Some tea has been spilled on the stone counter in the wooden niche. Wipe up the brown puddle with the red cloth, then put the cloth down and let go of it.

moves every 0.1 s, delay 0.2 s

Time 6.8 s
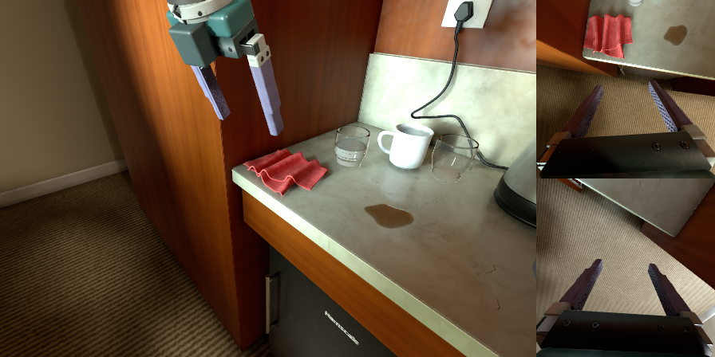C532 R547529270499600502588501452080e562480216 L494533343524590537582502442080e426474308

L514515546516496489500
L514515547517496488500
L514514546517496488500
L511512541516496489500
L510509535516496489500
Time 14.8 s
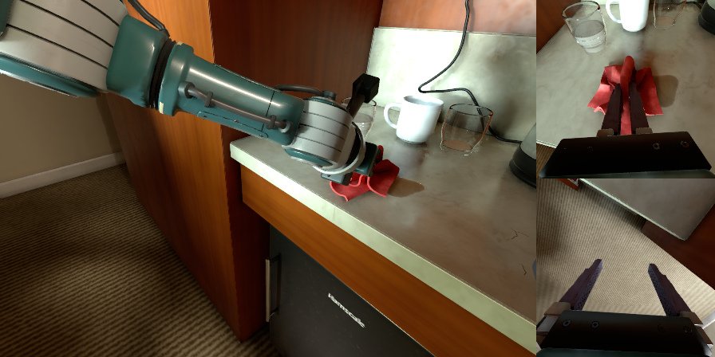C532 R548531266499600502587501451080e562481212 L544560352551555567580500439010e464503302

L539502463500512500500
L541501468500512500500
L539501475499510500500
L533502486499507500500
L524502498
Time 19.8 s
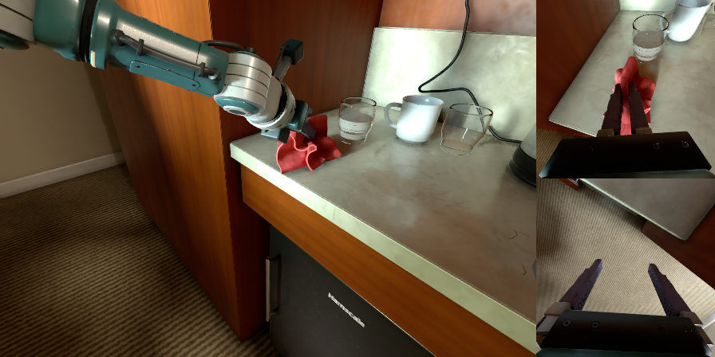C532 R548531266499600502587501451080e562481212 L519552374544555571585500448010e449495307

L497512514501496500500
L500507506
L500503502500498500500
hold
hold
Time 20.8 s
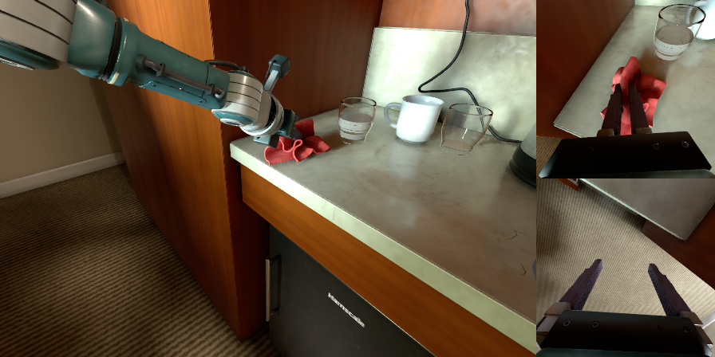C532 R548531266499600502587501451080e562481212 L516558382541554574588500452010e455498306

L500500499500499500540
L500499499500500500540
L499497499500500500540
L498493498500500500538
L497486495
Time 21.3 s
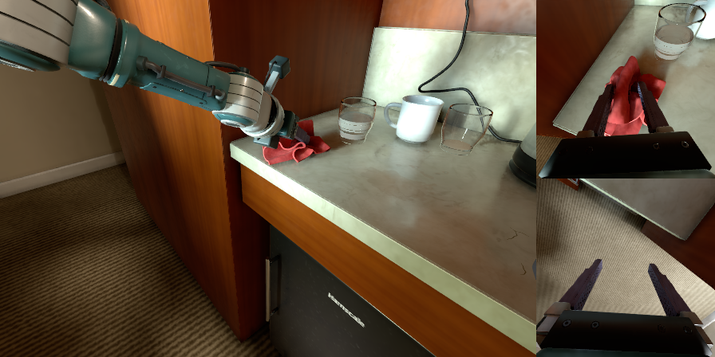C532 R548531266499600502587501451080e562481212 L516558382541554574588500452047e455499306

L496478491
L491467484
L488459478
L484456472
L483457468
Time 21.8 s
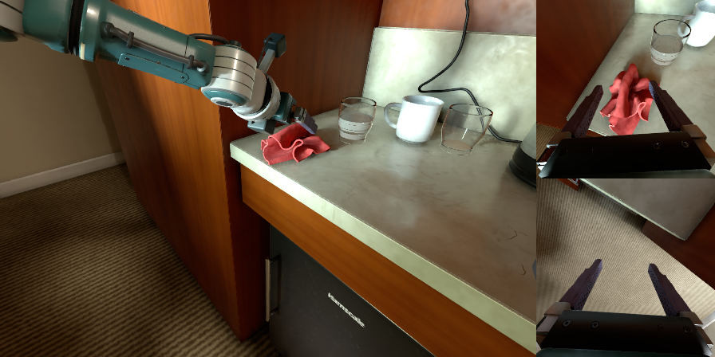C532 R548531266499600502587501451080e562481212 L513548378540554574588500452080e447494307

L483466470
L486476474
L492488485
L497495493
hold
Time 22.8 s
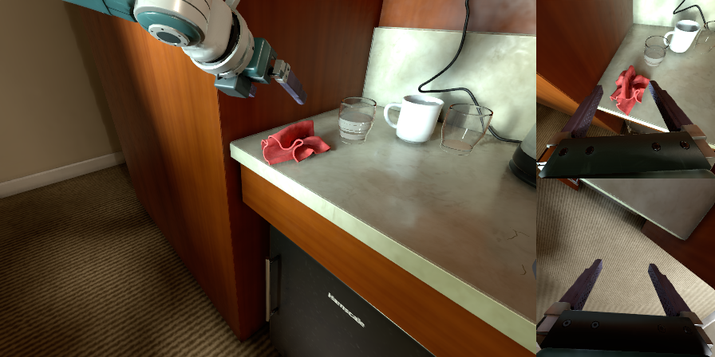C532 R548531266499600502587501451080e562481212 L505531364540554574588500452080e430481306

hold
hold
hold
hold
hold
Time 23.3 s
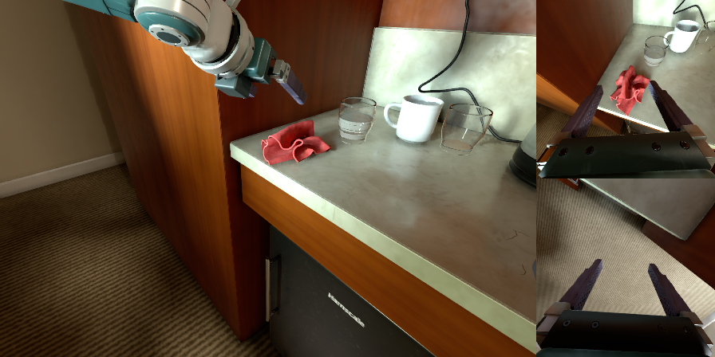C532 R548531266499600502587501451080e562481212 L506531364540554574588500452080e430482306

hold
hold
hold
hold
hold
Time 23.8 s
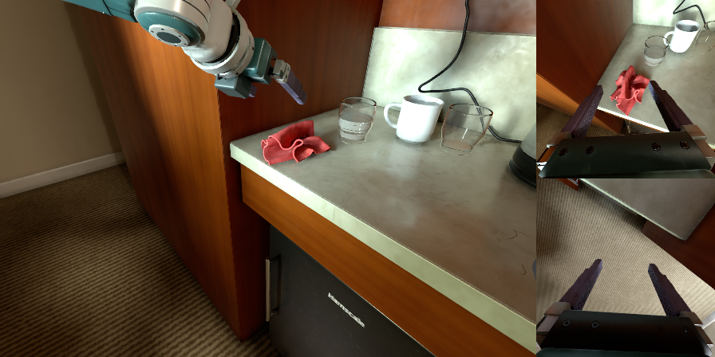C532 R548531266499600502587501451080e562481212 L506531364540554574588500452080e430482306

done
